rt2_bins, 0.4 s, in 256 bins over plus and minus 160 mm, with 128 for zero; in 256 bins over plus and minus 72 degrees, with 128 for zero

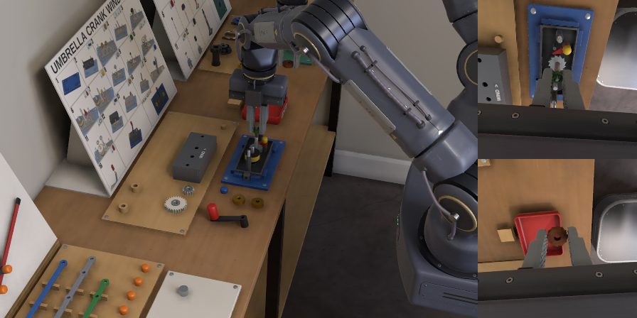R 494 -353 110, 0 0 -100, -100 -3 0, 26. L 500 -112 82, 0 -1 -100, -100 -3 0, 13. Base. Camera 147 1218 1010, 23 -77 -59, -96 -29 1

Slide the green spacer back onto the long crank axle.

0 128 128 128 128 128 128 216 128 127 120 128 128 128 239 128 128 128
